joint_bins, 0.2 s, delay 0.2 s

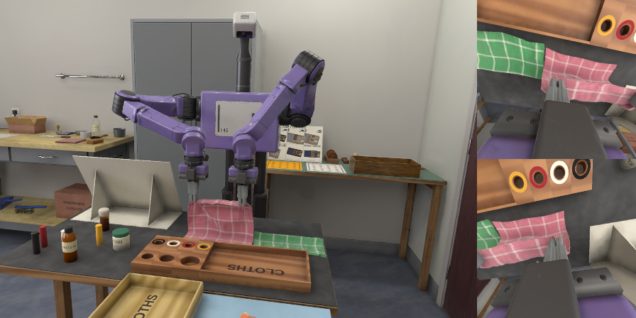R joints 98 38 67 117 -68 -85 100, 410 -101 151, 0 0 -100, 3 -100 0, 2. L joints 131 7 35 115 -45 -43 82, 404 74 150, 0 0 -100, 3 -100 0, 3. Torso joints 830. Base. Camera 1502 260 533, -96 -18 -20, -19 98 3

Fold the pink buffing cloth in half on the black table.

116 125 121 126 109 137 133 0 119 109 118 126 110 151 142 14 128 128 128 128
